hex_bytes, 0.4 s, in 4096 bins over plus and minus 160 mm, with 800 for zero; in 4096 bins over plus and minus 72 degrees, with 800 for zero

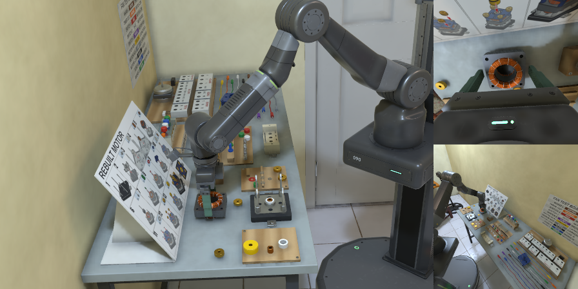R -90 788 1138, 0 100 0, 9 0 100, 101. Base. Camera 826, -4 47 88, 100 9 0

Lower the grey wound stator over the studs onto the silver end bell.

7FE7F98A680080080015E800800800
